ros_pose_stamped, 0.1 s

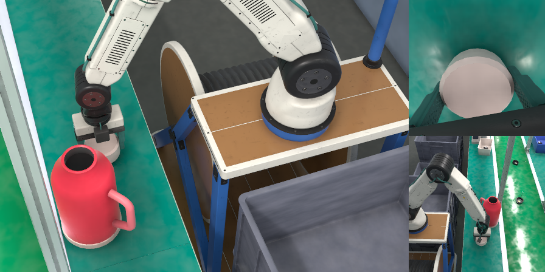R 150 -499 29, 0 0 -100, 1 100 0, 83. Camera 1167 -619 1357, -58 22 -79, 32 95 2
pose: {position: {x: 0.1499, y: -0.4994, z: 0.0289}, orientation: {x: 0.006, y: 1.000, z: 0.000, w: 0.001}}
gripper: {position: 0.0831}

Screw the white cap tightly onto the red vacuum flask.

pose: {position: {x: 0.1517, y: -0.5005, z: 0.0750}, orientation: {x: -0.014, y: 1.000, z: 0.000, w: 0.001}}
gripper: {position: 0.0733}
